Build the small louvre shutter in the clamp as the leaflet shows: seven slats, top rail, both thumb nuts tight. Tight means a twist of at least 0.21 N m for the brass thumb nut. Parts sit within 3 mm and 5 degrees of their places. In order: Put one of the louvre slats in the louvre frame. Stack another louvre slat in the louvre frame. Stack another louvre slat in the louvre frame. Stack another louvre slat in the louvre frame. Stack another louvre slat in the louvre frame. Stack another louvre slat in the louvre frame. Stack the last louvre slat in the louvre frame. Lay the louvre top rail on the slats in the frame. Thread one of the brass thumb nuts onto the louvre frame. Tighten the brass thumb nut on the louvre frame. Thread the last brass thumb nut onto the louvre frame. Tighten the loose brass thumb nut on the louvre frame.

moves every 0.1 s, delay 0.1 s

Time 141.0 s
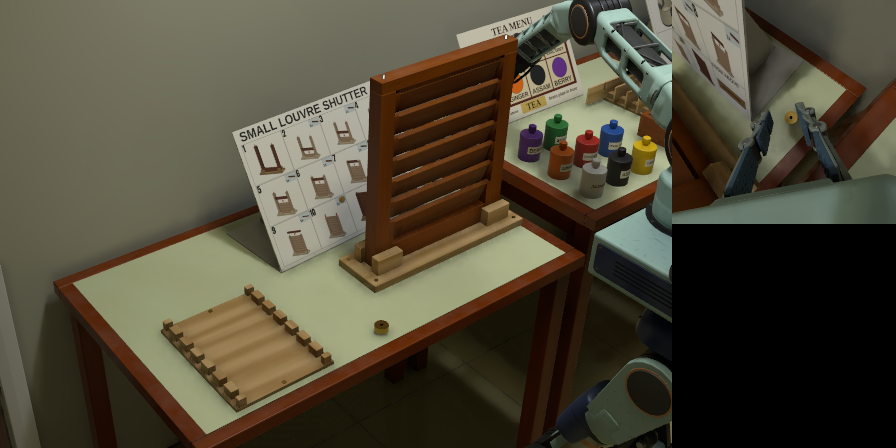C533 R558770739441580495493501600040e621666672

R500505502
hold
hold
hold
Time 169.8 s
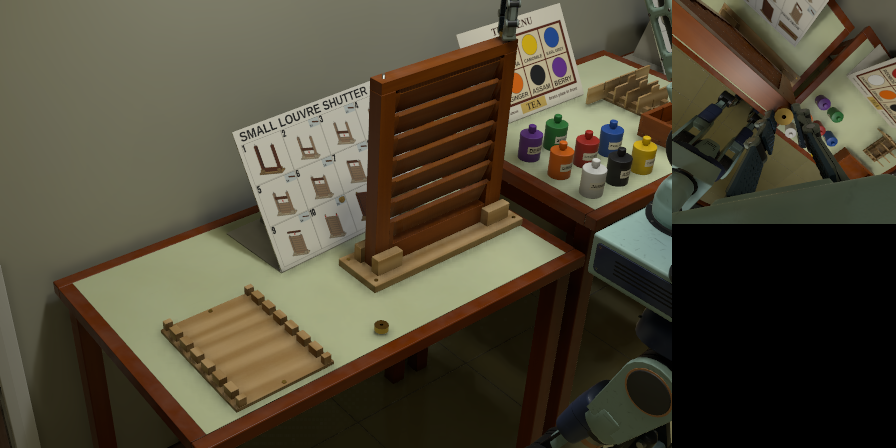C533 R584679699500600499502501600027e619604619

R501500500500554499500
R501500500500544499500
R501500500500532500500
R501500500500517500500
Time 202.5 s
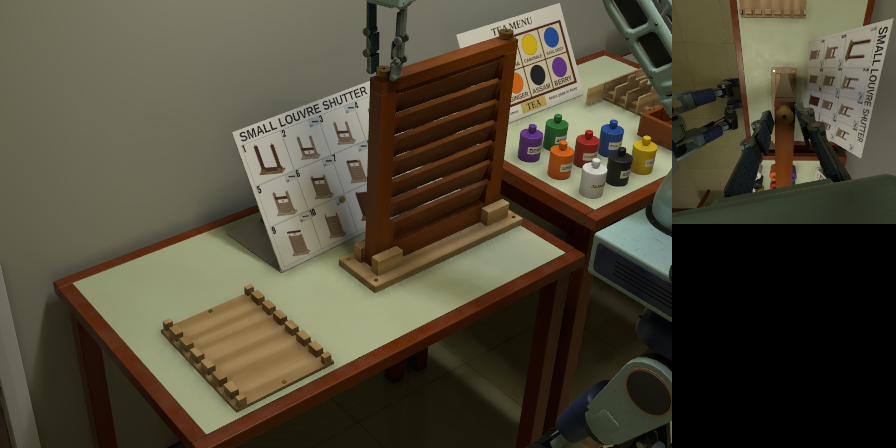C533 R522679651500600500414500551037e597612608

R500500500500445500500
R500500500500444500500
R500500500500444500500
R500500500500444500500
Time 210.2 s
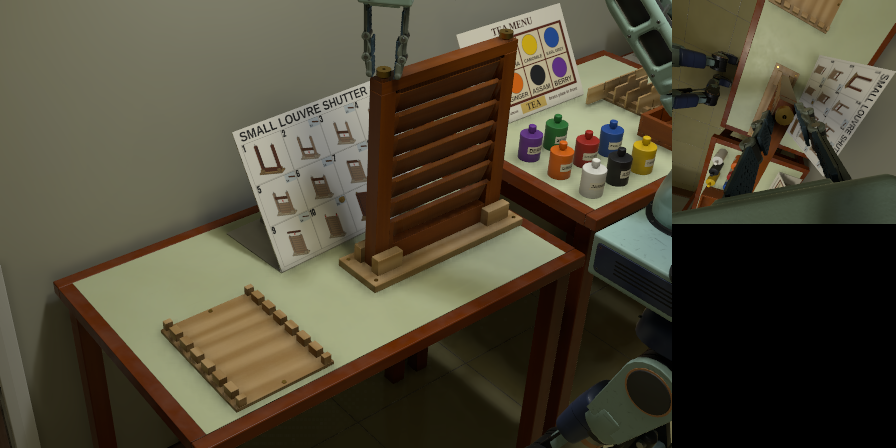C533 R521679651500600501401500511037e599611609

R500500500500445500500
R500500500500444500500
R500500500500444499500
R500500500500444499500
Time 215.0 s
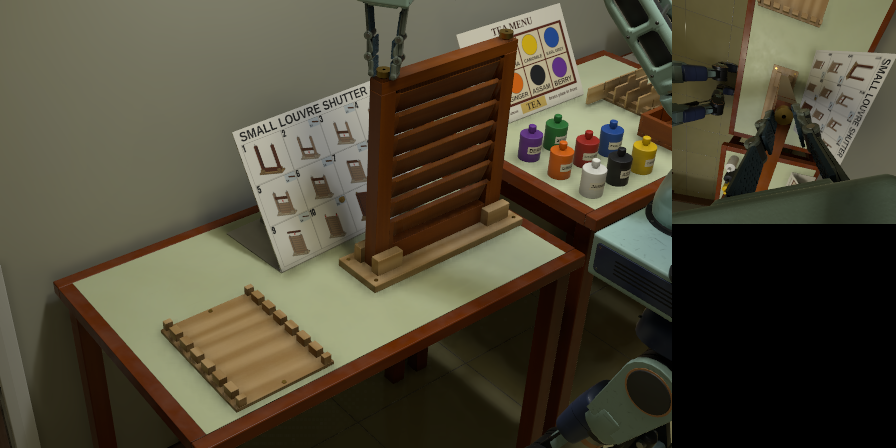C533 R521679652500600500411500547027e598611609

R500500499500555499500
R500500499500555499500
R500500499500553500500
R500500499500545500500
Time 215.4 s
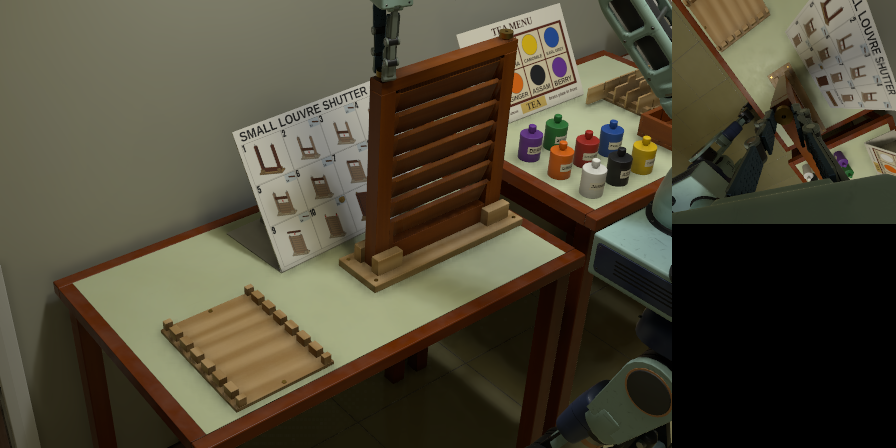C533 R521679651501600500474500596027e596612606

R500500500500533500500
R500499500500517500500
R500499500500506500500
hold
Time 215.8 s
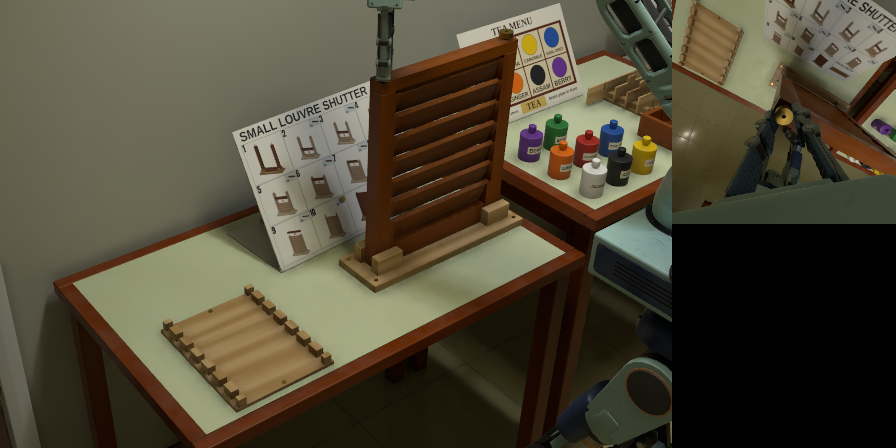C533 R521679651501600499514500599027e595613604

hold
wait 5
R500498500500500500510
hold
hold
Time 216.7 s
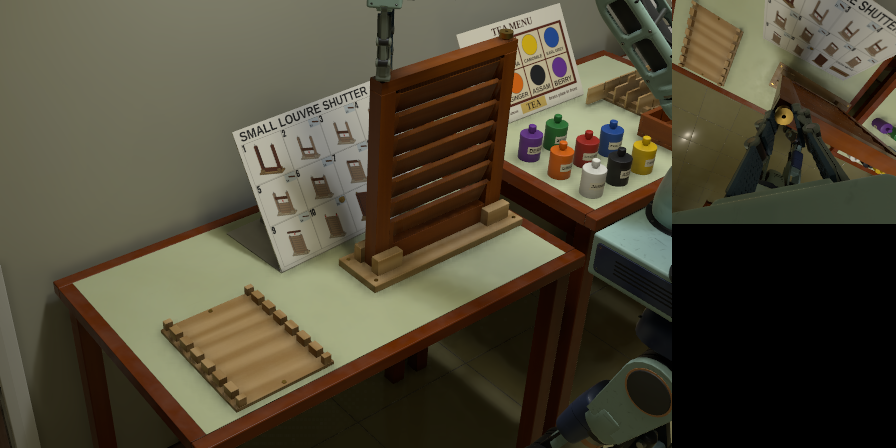C533 R521679651501600499514501599031e595613604

hold
R500501500500496500500
R500501500500488500500
R500500500500475500500
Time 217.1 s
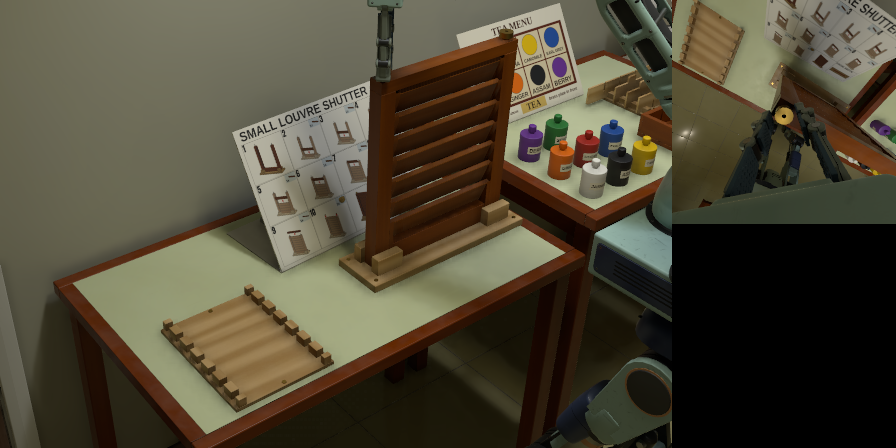C533 R521679651500600499510501600037e595613604

R500500500500461500500
R500500500500451500500
R500500500500447500500
R500500499500444500500
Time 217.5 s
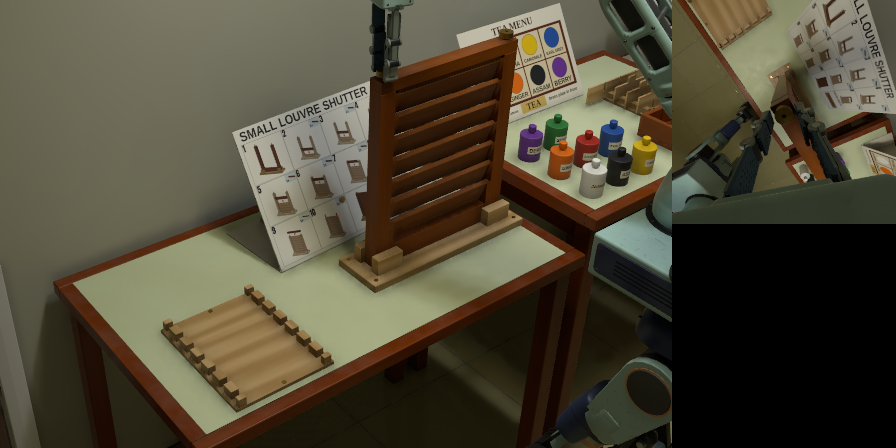C533 R521679651501600500451500587037e596612606

R500500500500444500500
R500500500500444500500
R500500500500444500500
R500500500500444500500
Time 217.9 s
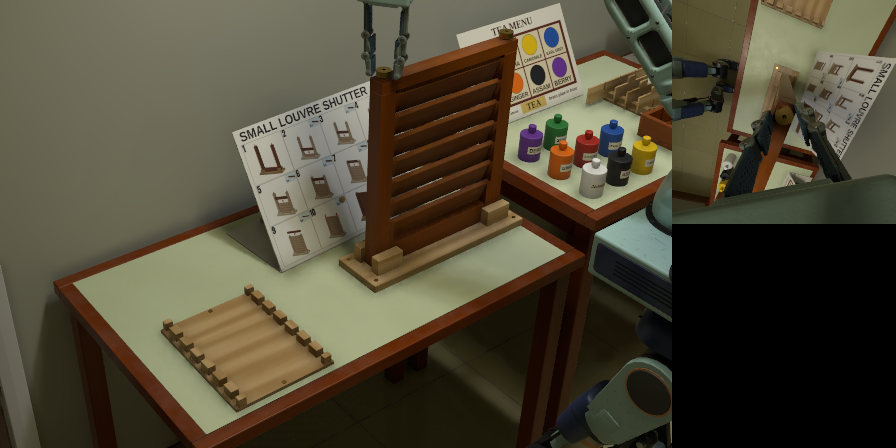C533 R521679651500600500403500522037e598612609

R500500500500444500500
R500500500500444500500
R500500500500444500500
R500500500500445500500
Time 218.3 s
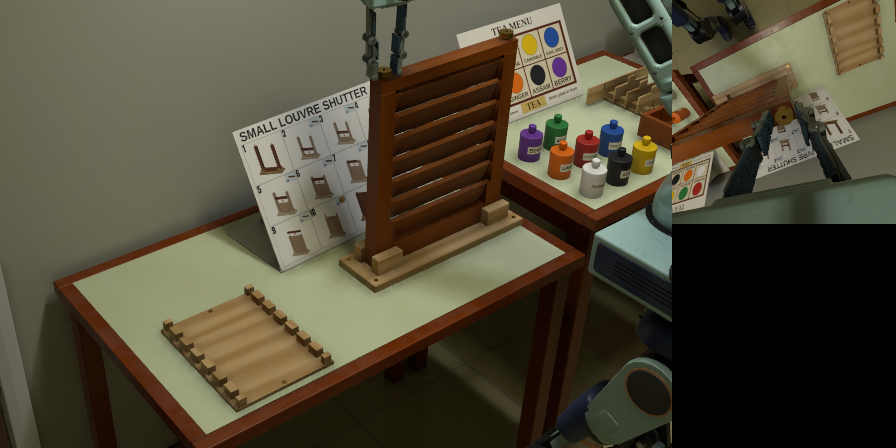C533 R522679651500600501418500442037e600611612

R500500500500445500500
R500500500500445499500
R500500500500444499500
R500500500500445500500
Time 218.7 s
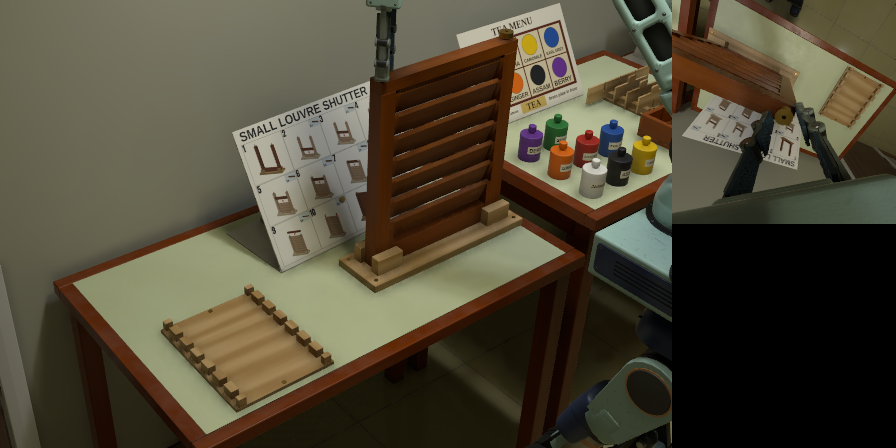C533 R522679651500600500488500401037e602611615

R500500500500445500500
R500500500500444500500
R500501500500444500500
R500500500500444500500
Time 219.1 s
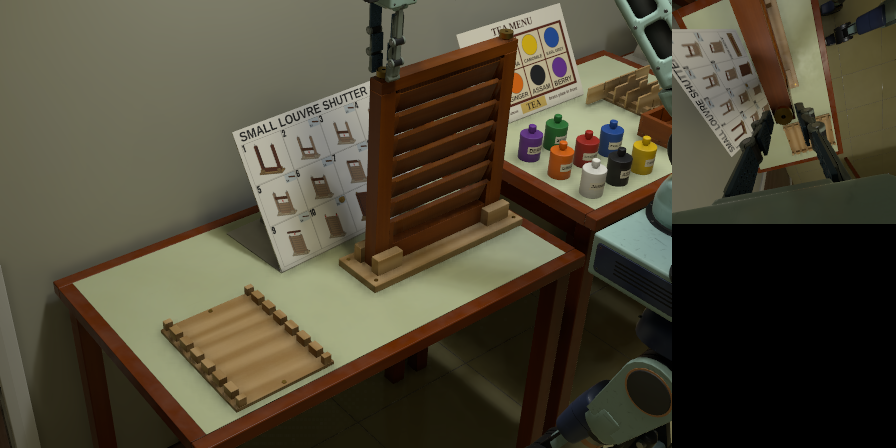C533 R521679651500600500566500425037e603612619

R500500500500445500500
R500500500500445500500
R500500500500444500500
R500500500500444500500
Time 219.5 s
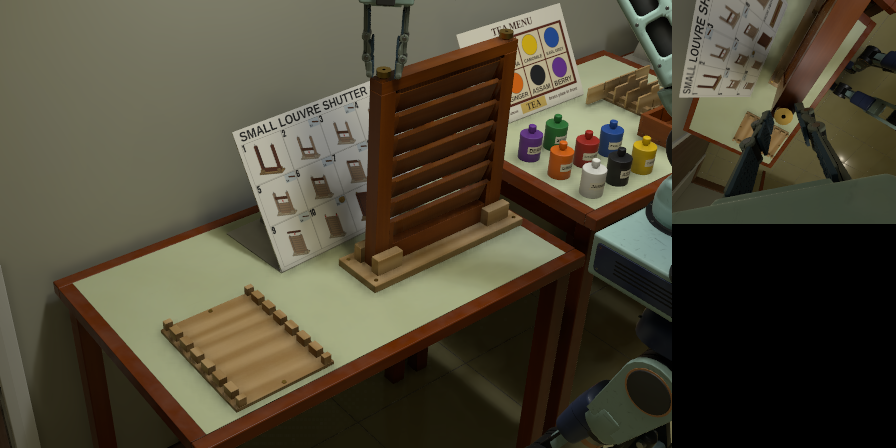C533 R522679651500600500600500497037e604613623

R500500500500444500500
R500500500500451500500
R500500500500461500500
R500500500500475500486
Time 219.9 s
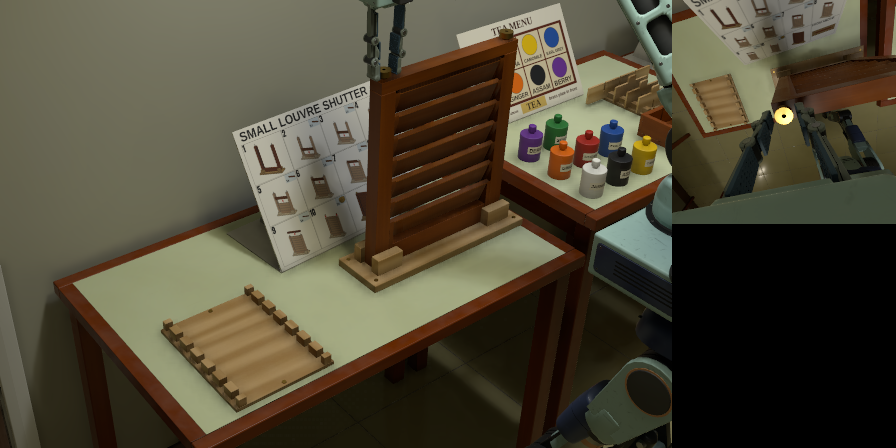C533 R522679651500600500574500568037e605614626

R500500500500489500500
hold
hold
R500500500500504500500
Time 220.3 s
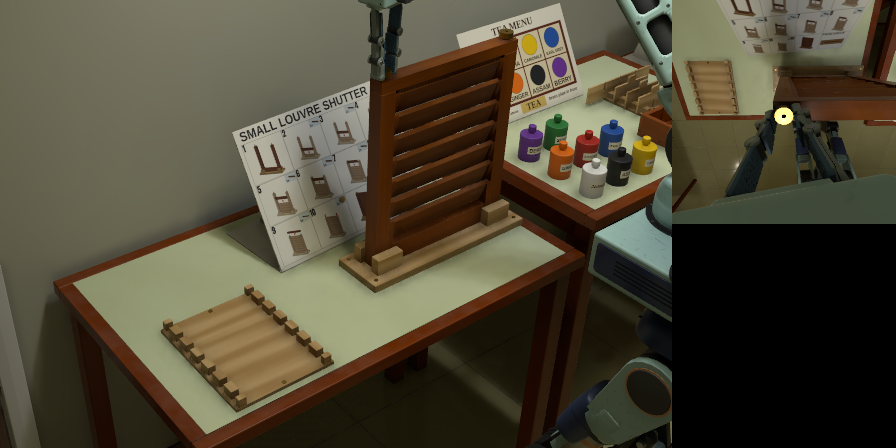C533 R522679652501600500562500578028e605615627

R500500500500512500494
R500500500500525500500
R500500500500539500500
R500500500500549500500
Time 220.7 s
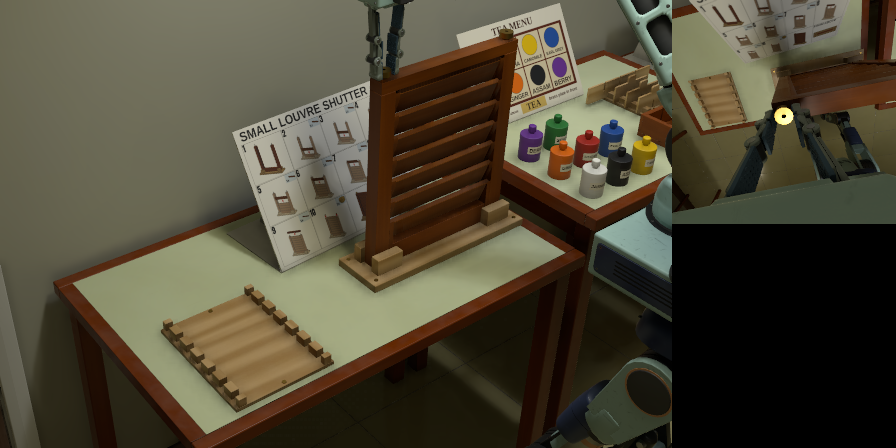C533 R522679652500600500581500559027e605614626

R500500500500553500500
R500500500500556500500
R501500500500557500500
R501500500500556500500
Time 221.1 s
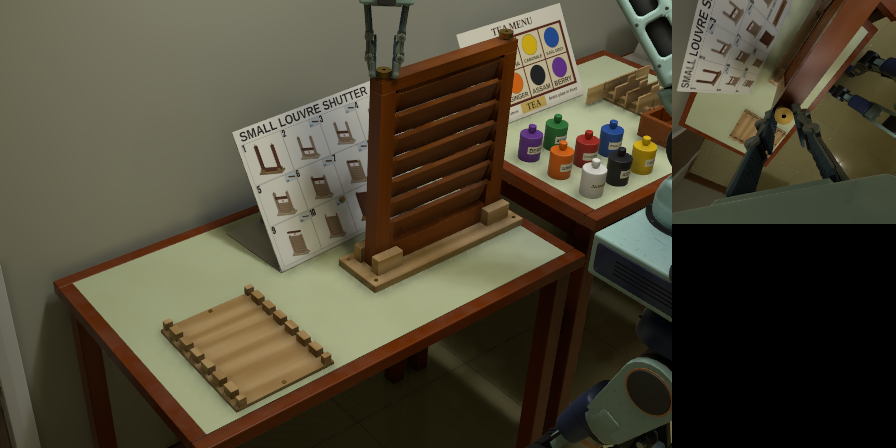C533 R521679651500600500599500483027e604613623

R501500500500556500500
R501500500500555499500
R501500500500556499500
R501500500500556499500
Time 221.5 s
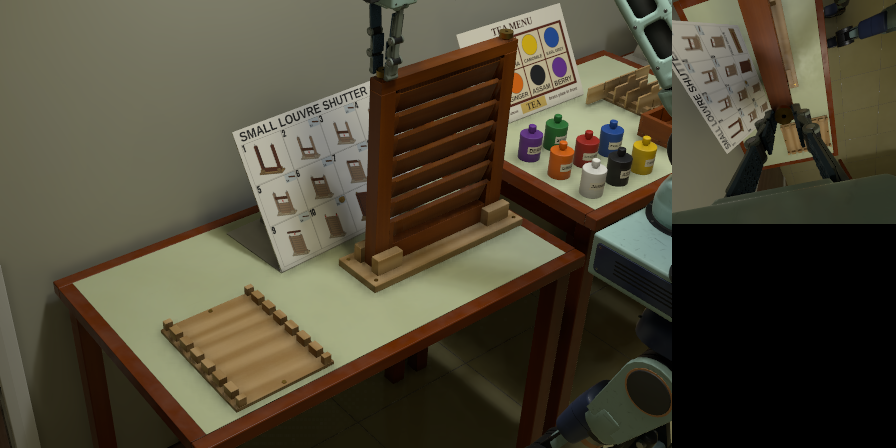C533 R521679651500600500554500416027e603612619

R501500500500556500500
R501500500500556500500
R501500500500555500500
R501500500500556499500
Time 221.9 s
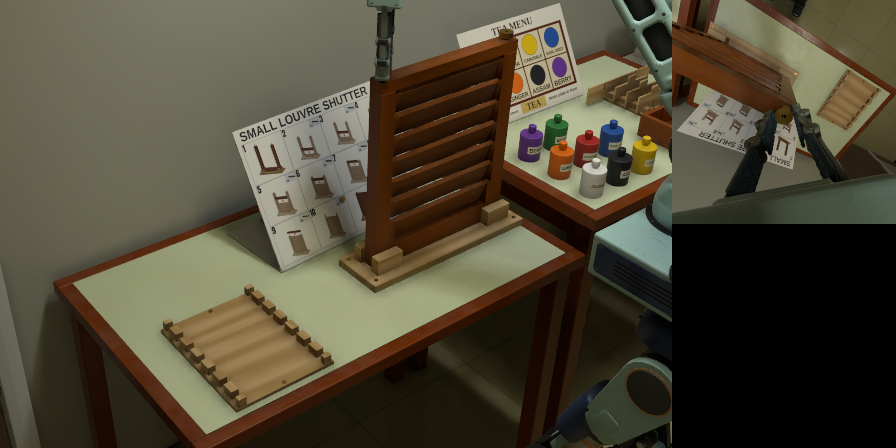C533 R521679652499600500473500404027e602611616

R501500500500556500500
R501500499500556500500
R501500499500556500500
R501500499499555500500
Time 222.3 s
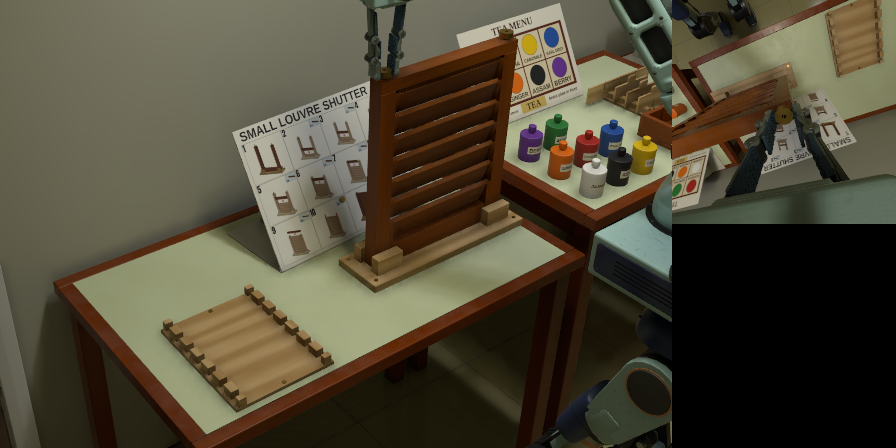C533 R521679652500600501411500455027e600611612

R501500499499556500500
R501500499500555500500
R501500499500556500500
R500500499500556500500
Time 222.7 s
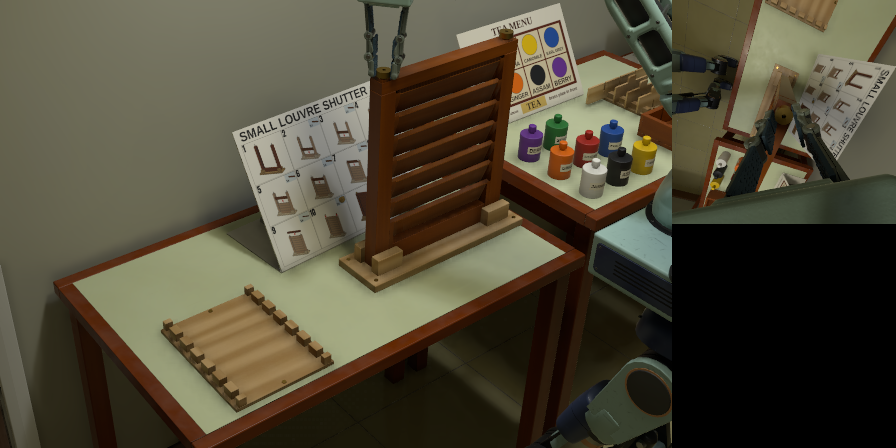C533 R521679652500600500407500537027e598611609

R500500499500555500500
R500500499500555500500
R500500499500556500500
R500500500500549500500
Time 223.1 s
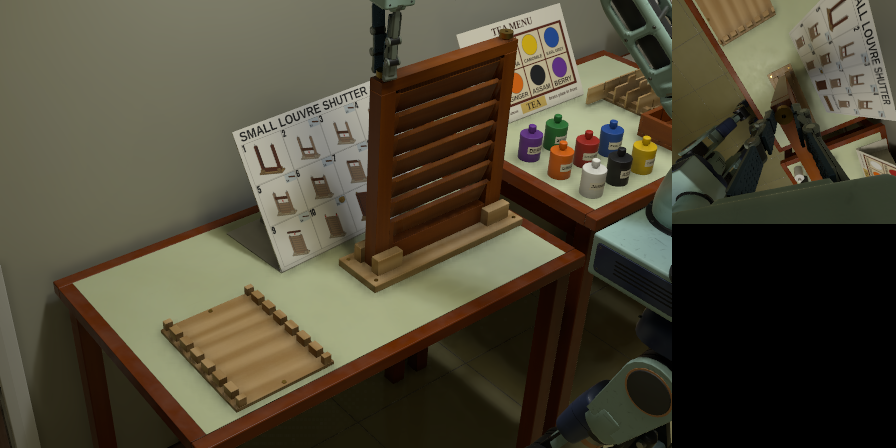C533 R521679651500600500465500594027e596612606

R500500500500539500500
R500500500500525500500
hold
R500500500500502500500
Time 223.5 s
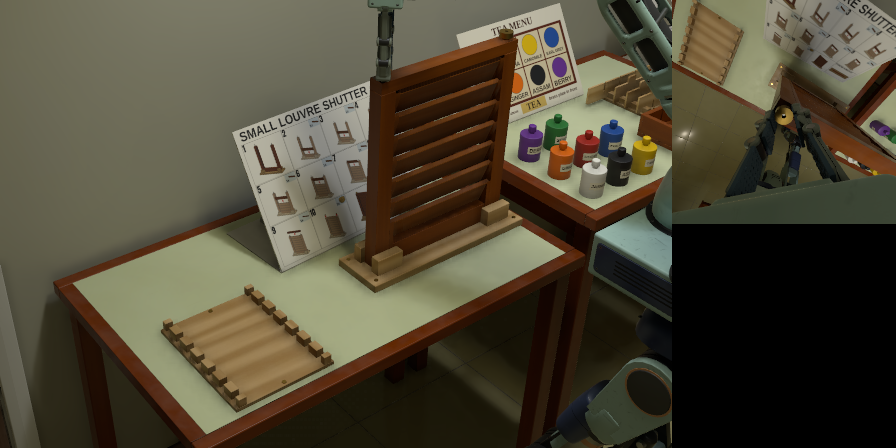C533 R521679651500600500514500599027e595612604

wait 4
R500501500
hold
hold
R500501500500500500510
hold
hold
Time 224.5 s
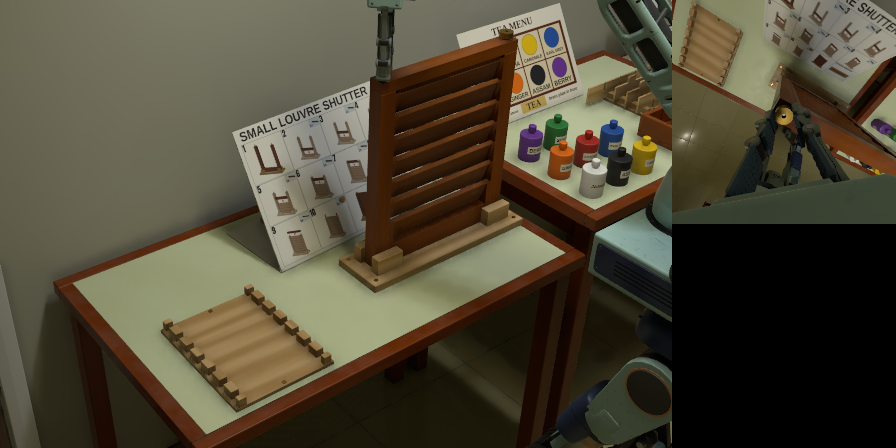C533 R521679651500600500514500599029e595612604

hold
R500500500500496500500
R500500500500489500500
R500500500500477500500
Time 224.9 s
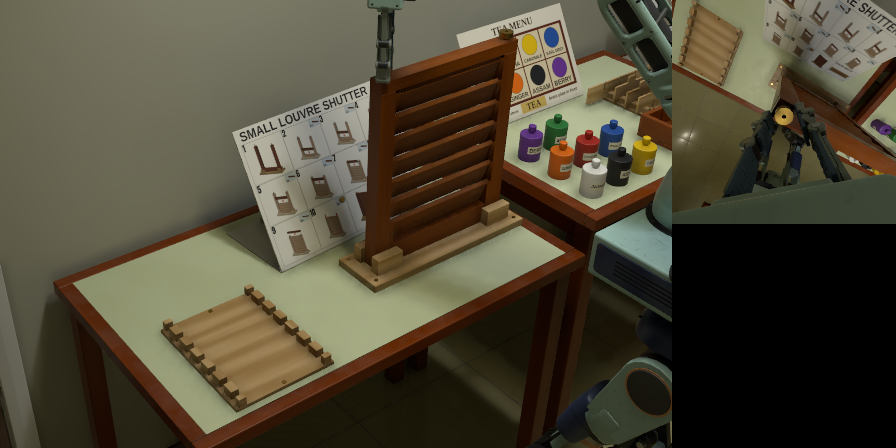C533 R521680651500600500512500599038e595612604

R500500500500463500500
R500500500500452500500
R500499500500448500500
R500499500500447500500
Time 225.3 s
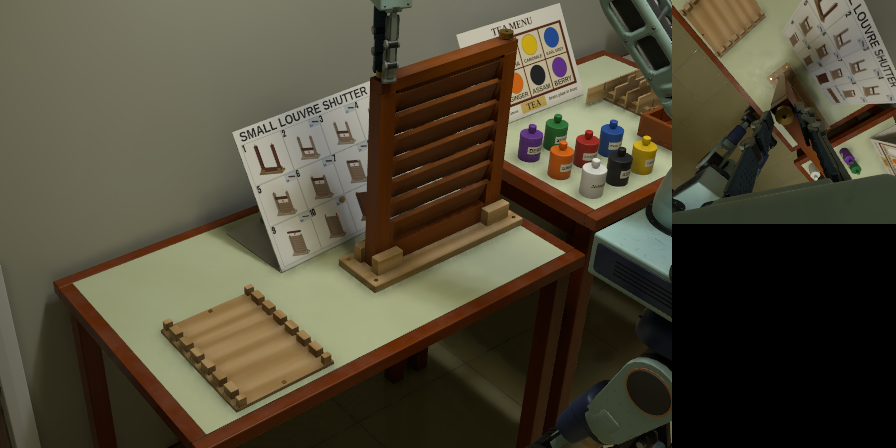C533 R521680651500600500462500592038e596612606

R500500500500446500500
R500501500500445499500
R500500500500446499500
R500500500500446500500
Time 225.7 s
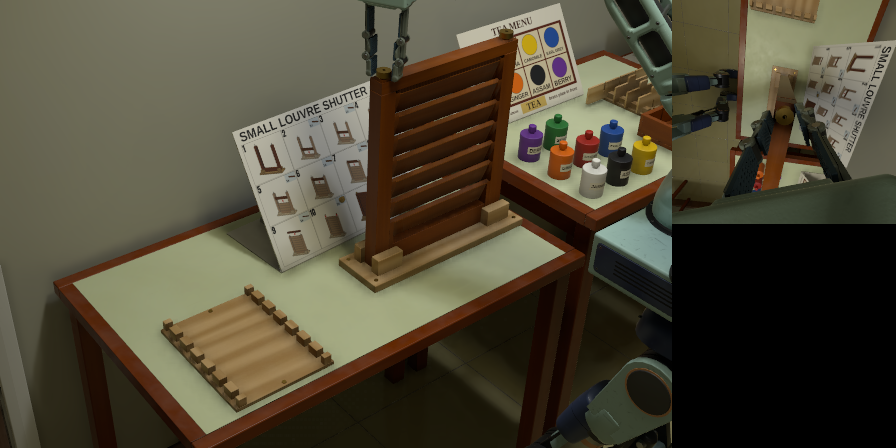C533 R522680651500600500407500537038e598611609

R500500500500446500500
R500500500500447500500
R500500500500445500500
R500500500500445500500
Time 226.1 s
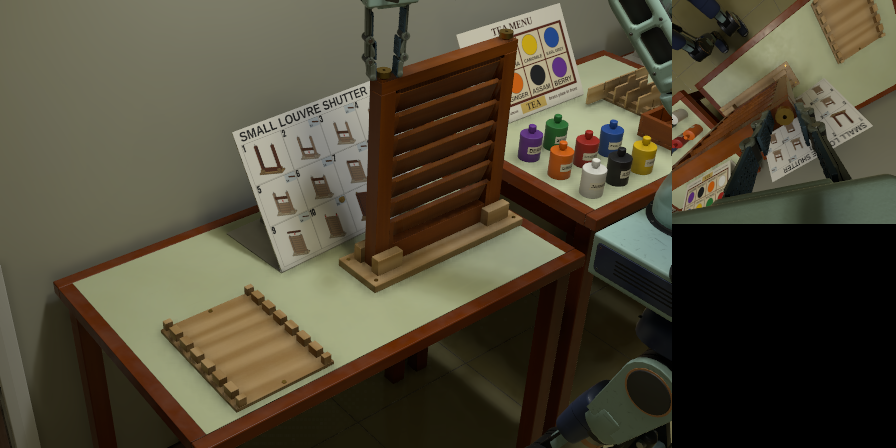C533 R521680651500600501409500459038e600611612

R500500500500446500500
R500500500500452499500
R500500500500463499500
R500500500500477500474
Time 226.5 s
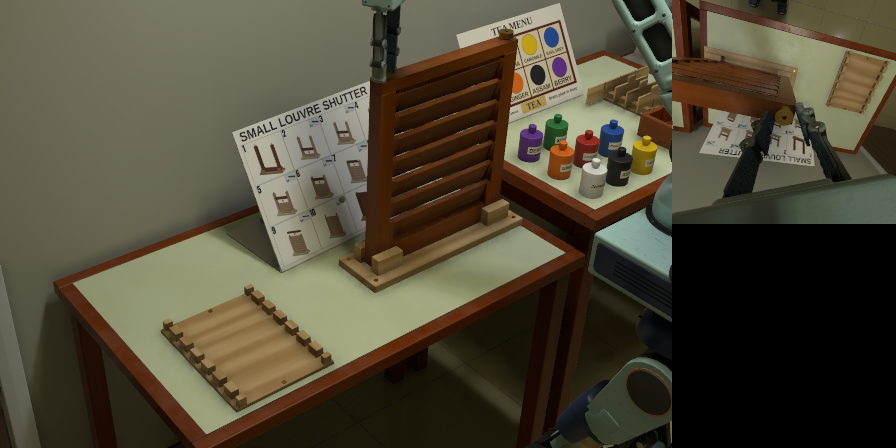C533 R522680651500600500465500406038e601611615

R500500500500490500500
R500500500
R500500500500500500500
hold
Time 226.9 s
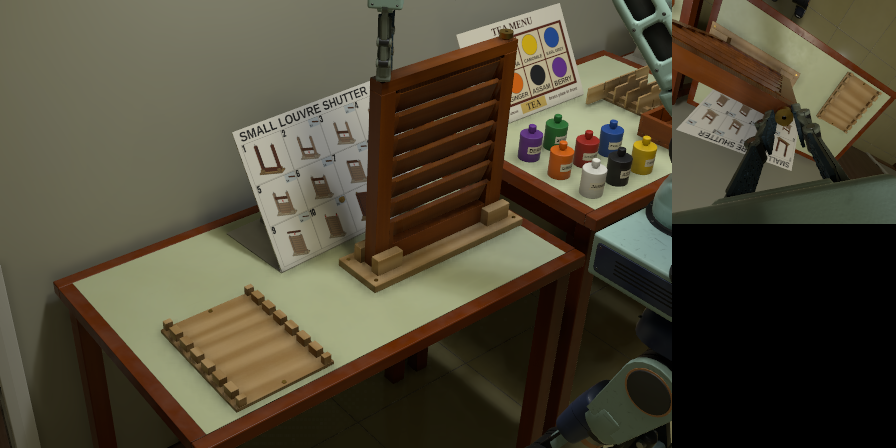C533 R522680651500600501485501401027e602611616

hold
R500500500500504500500
R500500500500511500500
R500500500500524500500
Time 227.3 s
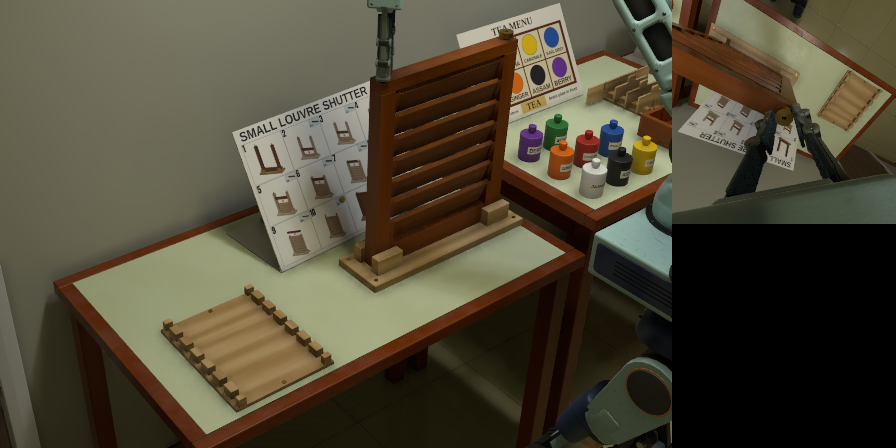C533 R522680651500600501481501402027e602611616

R500500500500538500500
R500500500500548500500
R500500500500553500500
R500500501500554501500
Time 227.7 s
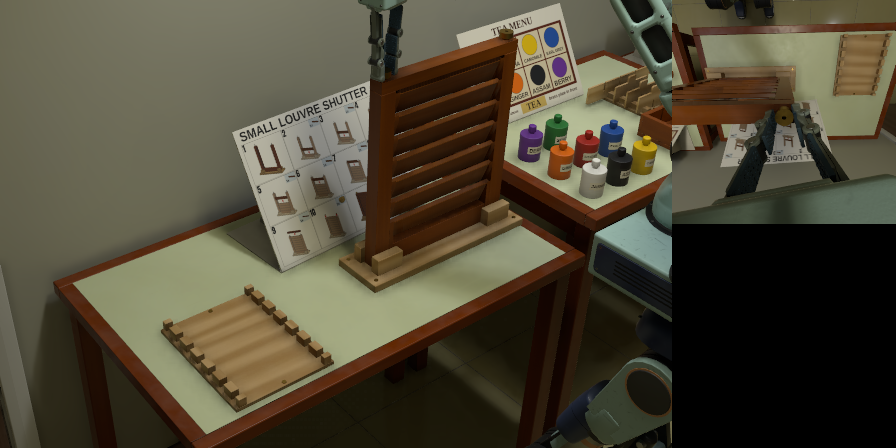C533 R522680651500600500429501429027e601611614

R500500501500553501500
R500500501500554500500
R500500501500555500500
R501500501500551500500
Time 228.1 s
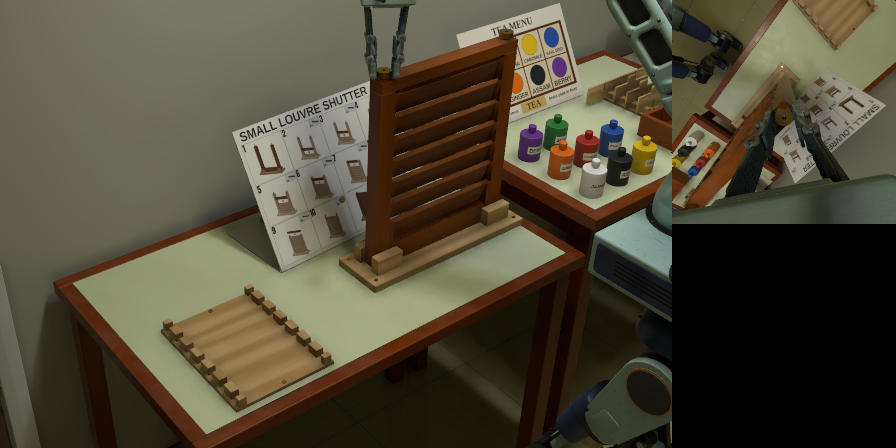C533 R521680651500600500400500503027e599611611

R501500501500545500500
R501500501501537500500
R501500501501526500500
R501500501500518500500
